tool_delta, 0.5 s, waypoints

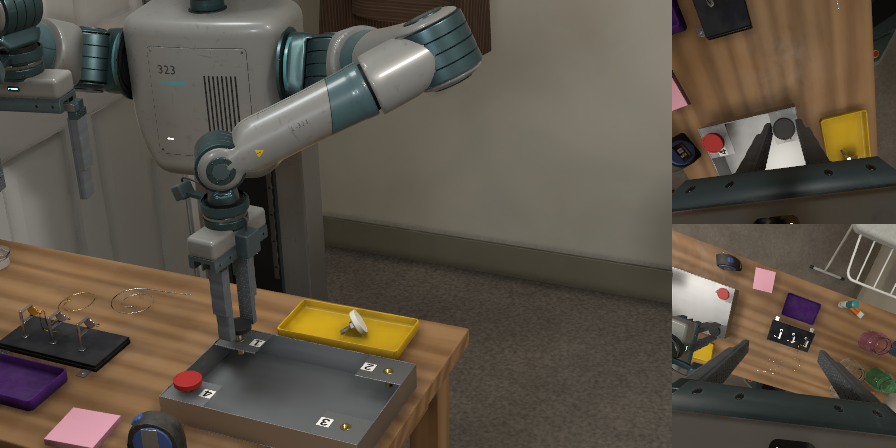R -449 611 1446, 0 100 0, -97 0 26, 128. L -190 837 1423, 0 100 0, 51 0 86, 44. Camera 904, -2 43 90, 100 5 0

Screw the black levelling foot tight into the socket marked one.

R500500500500500500500 L500500500500500642493
